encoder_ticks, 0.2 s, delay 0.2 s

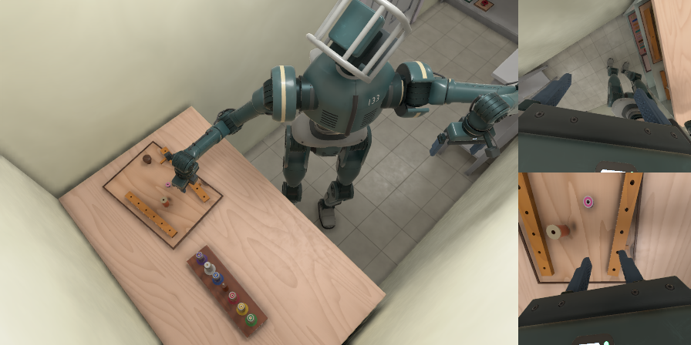R joints -18 31 50 109 29 -115 -94, 202 -578 102, -6 -12 -99, -87 50 0, 48. L joints 127 68 -83 123 -54 115 -117, 289 279 454, 0 0 -100, 0 -100 0, 110. Torso joints 508. Base. Camera 828 -302 1421, -45 0 -89, 3 100 -1
1840,2403,2616,3284,2383,743,983,48,3489,2826,1101,3443,1434,3359,722,110,508,0,0,2048

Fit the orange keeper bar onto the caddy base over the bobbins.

1699,2401,2748,3241,2529,803,1091,48,3490,2825,1101,3441,1435,3361,722,110,507,0,0,2048
